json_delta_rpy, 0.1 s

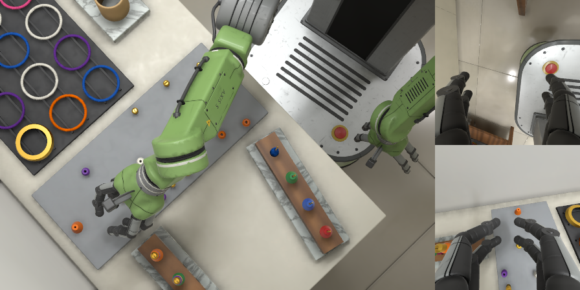R 661 -149 888, 60 -21 -77, -33 -94 0, 23, tips 18 -19 147, 18 19 147, -18 19 146, -18 -20 146. L 140 239 393, -2 20 -98, 0 -98 -20, 126, tips 18 74 147, 18 -74 147, -18 -74 147, -18 74 147. Base. Camera 589 38 2146, -11 -9 -99, -59 81 0

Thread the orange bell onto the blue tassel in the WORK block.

{"right": {"position": {"x": 17.3, "y": -15.4, "z": -5.3}, "rotation": {"roll": -0.3, "pitch": 0.1, "yaw": -0.5}}}
